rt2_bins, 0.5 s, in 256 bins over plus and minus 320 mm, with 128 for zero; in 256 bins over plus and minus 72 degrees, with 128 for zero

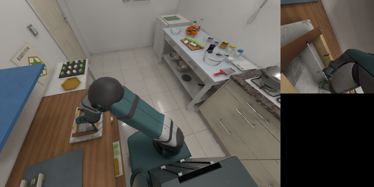R 365 493 47, 44 6 -90, 7 99 10, 0, tips 15 40 124, 24 53 125, 6 54 125. Base. Camera 10 154 754, 56 -15 -81, -25 -97 0

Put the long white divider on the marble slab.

0 128 128 128 128 128 128 222 127 120 130 129 134 130 128 133 129 128 128 128
